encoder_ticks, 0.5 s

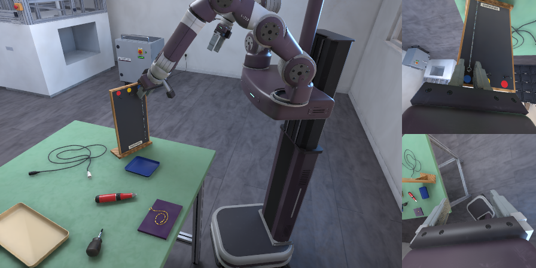R joints 72 -5 8 138 41 40 110, 229 -393 372, 43 5 -90, -49 -83 -28, 94. L joints -14 44 3 98 -86 -24 57, 578 -33 277, 43 -52 -74, 77 64 0, 24. Torso joints 876. Base. Camera 490 962 693, -13 -84 -53, -99 13 4
2863,1992,2138,3624,2516,2507,3297,94,1888,2550,2086,3161,1074,1780,2695,24,876,0,0,2048

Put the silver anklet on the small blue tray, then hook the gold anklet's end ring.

2862,1992,2138,3624,2516,2506,3297,94,1888,2552,2084,3160,1068,1780,2701,8,876,0,0,2048
